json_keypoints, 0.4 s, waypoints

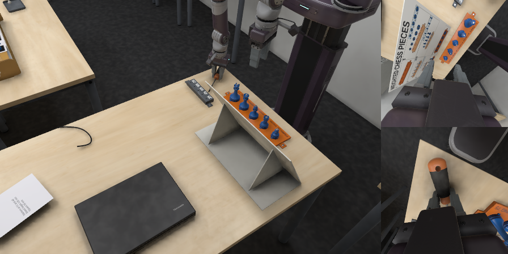R 357 -163 18, -1 0 -100, -56 83 1, 28. L 458 176 355, -1 0 -100, -94 -34 1, 50. Base. Camera 1100 761 942, -36 -56 -75, -85 53 0
{"right": {"points": [357.8, -163.4, 137.8, 370.4, -182.9, 17.7, 343.9, -143.2, 17.9]}, "left": {"points": [458.9, 175.4, 474.5, 424.5, 164.0, 354.8, 490.9, 187.7, 354.2]}, "base": [0.0, 0.0, 0.000]}

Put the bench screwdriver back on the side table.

{"right": {"points": [357.8, -162.8, 138.0, 375.7, -190.4, 17.9, 338.5, -134.7, 18.2]}, "left": {"points": [459.1, 175.4, 474.4, 424.6, 164.0, 354.7, 491.0, 187.7, 354.1]}, "base": [0.0, 0.3, 0.000]}
